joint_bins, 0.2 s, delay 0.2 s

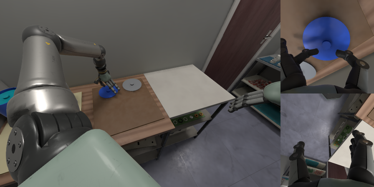R joints 135 20 -124 94 -71 41 69, 544 -127 303, 0 0 -100, 0 100 0, 126, tips 0 -75 145, 23 74 147, 0 74 147, -23 74 147. L joints -45 113 8 76 -54 25 16, 435 666 52, 0 0 -100, -19 98 0, 42, tips 0 31 129, 23 -102 129, 0 -29 131, -23 -101 131. Torso joints 720. Base. Head 40 45. Camera 117 55 629, 54 45 -71, 64 -77 0

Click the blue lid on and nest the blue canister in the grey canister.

128 128 128 128 128 128 128 255 128 128 128 128 128 128 128 128 128 128 128 128 118 128 131 128 135 126 132 74 128 124 128 128 128 128 128 131 128 128 128 128 128 128 128 128 128 128
